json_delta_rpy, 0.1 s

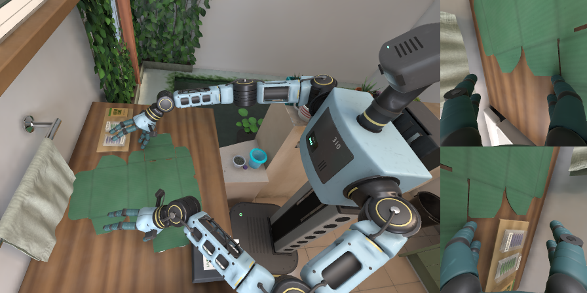R 766 -152 60, 62 35 -71, 62 34 71, 112, tips 18 -66 131, 19 66 131, -19 66 131, -19 -66 131. L 674 190 60, 70 0 -71, -71 1 -70, 112, tips 19 67 131, 19 -66 131, -19 -66 131, -19 67 131. Base. Camera 521 400 743, -14 -63 -76, -98 1 18

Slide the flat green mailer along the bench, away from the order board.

{"right": {"position": {"x": 0.2, "y": -2.8, "z": 0.1}}, "left": {"position": {"x": -5.4, "y": -3.4, "z": 0.6}, "rotation": {"roll": -0.3, "pitch": -0.3, "yaw": 0.8}}}
